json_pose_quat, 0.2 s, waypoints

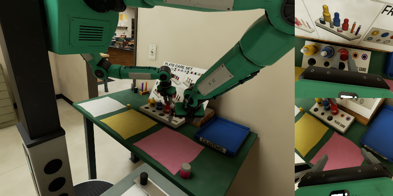R 356 -354 145, 40 38 -83, 71 -71 1, 110. L 548 -129 106, 34 0 -94, 0 -100 0, 24. Base. Camera -231 -664 507, 68 63 -38, 69 -72 6
{"right": {"position": [0.356, -0.354, 0.145], "rotation": [0.105, -0.883, -0.369, -0.270], "gripper": 0.110}, "left": {"position": [0.548, -0.129, 0.106], "rotation": [0.002, -0.985, -0.001, -0.175], "gripper": 0.024}, "base": [0.000, 0.000, 0.000]}

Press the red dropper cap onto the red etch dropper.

{"right": {"position": [0.357, -0.355, 0.145]}, "left": {"position": [0.548, -0.129, 0.109], "rotation": [0.000, -0.985, -0.002, -0.174], "gripper": 0.000}}
